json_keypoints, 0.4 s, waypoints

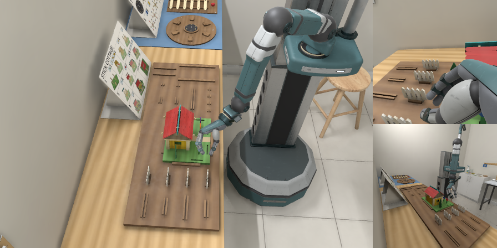R 486 -453 115, 75 -7 -66, -9 -100 0, 16, tips 15 31 124, 21 62 125, 5 62 126. Base. Camera 1312 -509 1258, -65 -2 -76, -4 100 1
{"arm": {"points": [395.4, -444.5, 194.0, 487.2, -434.6, 115.3, 483.9, -470.5, 115.2], "thumb": [15.4, 31.0, 124.3], "index": [20.8, 62.1, 125.2], "middle": [4.5, 62.2, 125.6]}, "base": [0.0, 0.0, 0.000]}

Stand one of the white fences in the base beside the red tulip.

{"arm": {"points": [453.4, -445.0, 180.2, 544.6, -429.3, 101.7, 543.8, -465.3, 101.9], "thumb": [15.4, 30.4, 124.4], "index": [20.8, 62.6, 125.2], "middle": [4.5, 62.1, 125.6]}, "base": [-0.2, 0.0, 0.000]}
